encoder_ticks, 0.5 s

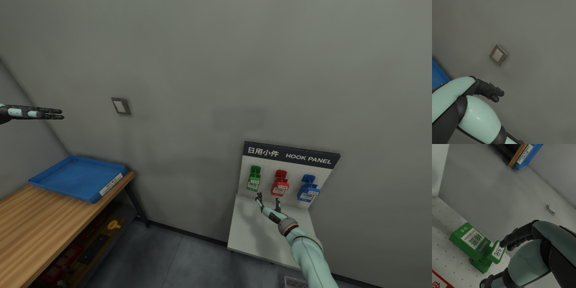R joints 1 10 -18 106 53 -28 -112, 489 -93 229, 99 -4 -14, 4 100 1, 55, tips 13 9 106, 17 74 107, 3 79 105. L joints -49 69 88 122 128 -73 114, 278 467 624, 67 -70 -26, -63 -72 30, 81, tips 13 10 103, 18 -89 104, 3 -89 105. Torso joints 400. Base. Camera 81 25 751, 80 21 -57, 26 -97 0
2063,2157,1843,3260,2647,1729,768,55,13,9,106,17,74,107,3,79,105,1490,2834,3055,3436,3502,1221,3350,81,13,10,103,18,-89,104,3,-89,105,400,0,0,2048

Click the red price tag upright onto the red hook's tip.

2184,2023,1849,3034,2465,1773,869,72,13,-3,104,17,82,105,3,82,105,1489,2834,3055,3438,3502,1222,3351,81,13,10,103,18,-89,104,3,-89,105,400,0,0,2048
